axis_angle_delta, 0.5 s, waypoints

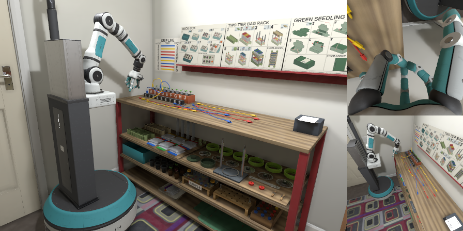R 469 156 897, -21 27 -94, -50 80 34, 0, tips 0 -6 133, 103 -33 137, 7 6 134, -6 5 135, -106 -34 135. Base. Camera -622 -1312 1173, 71 65 -27, 68 -74 2

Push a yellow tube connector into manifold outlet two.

position: 1.3 -0.7 -1.9; thumb: 0.0 0.3 -0.2; index: -0.1 0.1 0.1; middle: -0.3 -0.3 -0.3; ring: 0.5 -0.3 -0.3; little: -0.1 0.0 0.0
base: 0.0 0.0 0.0
